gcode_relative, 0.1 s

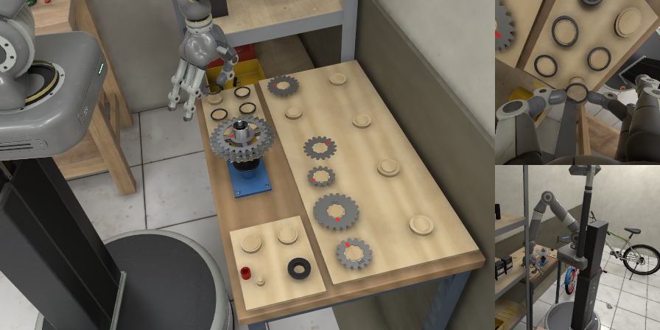R 344 280 848, 0 0 -100, -72 -70 0, 33, tips 0 -30 158, 30 108 170, 0 26 160, -30 108 170. Base. Camera 507 -669 1567, -8 68 -73, 99 0 -11

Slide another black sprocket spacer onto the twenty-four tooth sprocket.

G91 G1 X0.9 Y-3.4 Z6.0 A0.0 B0.0 C-1.0 S18.7
